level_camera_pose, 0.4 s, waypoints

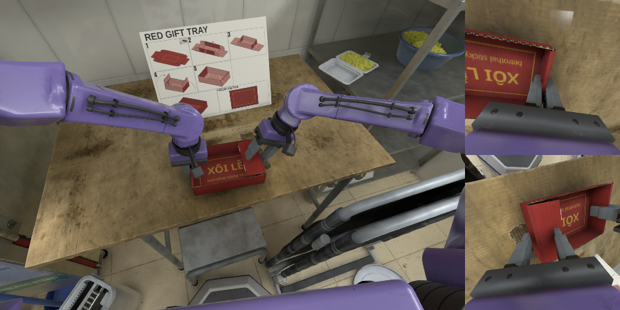R 73 518 374, -43 90 -9, -88 -44 -18, 46. L -123 548 335, -7 100 -1, -98 -7 -20, 11. Base. Head -6 54. Camera 575, 0 81 59, 100 0 0
R518629344457590491412456482046 L469637334493600499402493480011 B500500500 E500500

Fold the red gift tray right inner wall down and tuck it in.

R518633344474596495406473481038 L469637334492600498402492480000 E499500
